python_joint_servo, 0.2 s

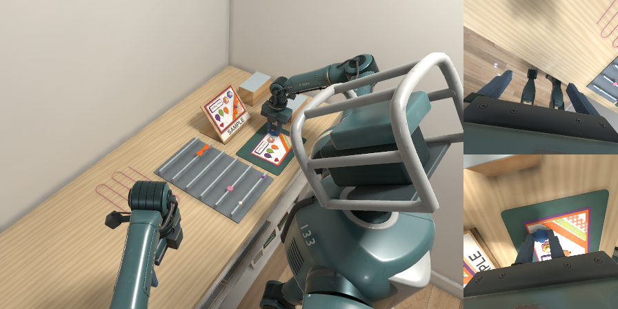R joints 22 103 -56 89 -74 58 -88, 283 -613 17, 0 2 -100, -96 28 0, 28. L joints 101 35 -83 109 -77 100 -104, 402 110 229, 0 0 -100, 0 -100 0, 110. Torso joints 421. Base. Camera 173 421 920, 18 -68 -71, -96 -29 2
right.servo_j([0.387, 1.794, -0.986, 1.548, -1.292, 1.004, -1.543])
right.gripper.move(0.028)
left.servo_j([1.758, 0.613, -1.444, 1.903, -1.347, 1.740, -1.823])
left.gripper.move(0.110)
torso.move(0.421)
base.move(0.000, 0.000, 0.000)

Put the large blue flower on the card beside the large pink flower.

right.servo_j([0.384, 1.785, -0.987, 1.547, -1.298, 0.999, -1.538])
right.gripper.move(0.024)
